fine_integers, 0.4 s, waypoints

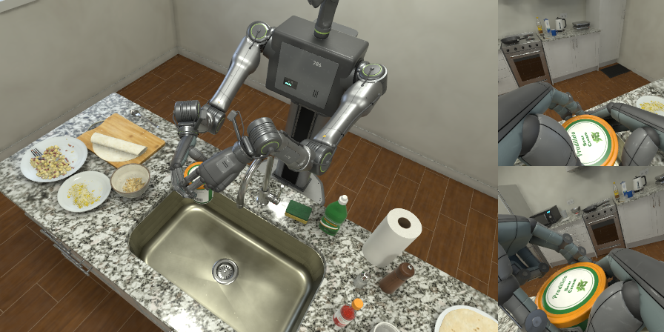R 829 -5 300, 14 81 -57, 99 -17 0, 68, tips 17 11 148, 25 97 149, 5 98 149, -15 96 145, -32 96 130. L 828 -6 347, -9 -49 -87, -98 17 0, 87, tips 18 -2 150, 29 -109 149, 7 -104 149, -12 -51 67, -26 -50 60. Camera 1261 377 1090, -57 -30 -77, -54 84 7
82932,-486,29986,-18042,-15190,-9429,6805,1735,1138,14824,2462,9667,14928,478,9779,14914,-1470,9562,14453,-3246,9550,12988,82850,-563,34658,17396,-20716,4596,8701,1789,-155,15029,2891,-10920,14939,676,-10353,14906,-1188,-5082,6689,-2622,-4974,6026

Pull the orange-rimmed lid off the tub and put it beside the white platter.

82944,-462,29961,-18051,-15168,-9369,5305,1910,3933,14493,2404,8415,14819,487,8951,14801,-1427,9242,14442,-3239,9584,12990,82849,-512,36563,17399,-20747,4613,7147,1891,-2983,15117,2723,-8997,14959,738,-9086,14721,-1201,-5109,6682,-2577,-4977,6014
